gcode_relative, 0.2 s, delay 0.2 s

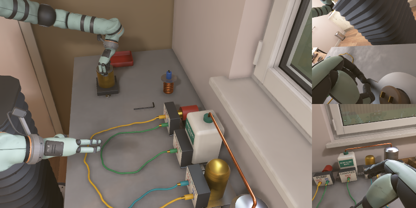R 383 -241 245, 36 70 -61, 89 -45 2, 81, tips 13 -10 103, 18 89 104, 3 90 105. L 462 283 112, 0 0 -100, 49 87 0, 0, tips 16 -30 89, 15 -47 92, 6 -37 55. Base. Camera 473 -740 751, 16 76 -63, 98 -21 1

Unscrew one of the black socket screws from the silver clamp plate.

T1 G91 G1 X-0.1 Y0.3 Z0.1
T2 G91 G1 X-0.5 Y1.1 Z-0.7 A0.5 B-0.3 C25.3 S0.3
T2 M100 (middle) 0.0 -1.0 -0.7
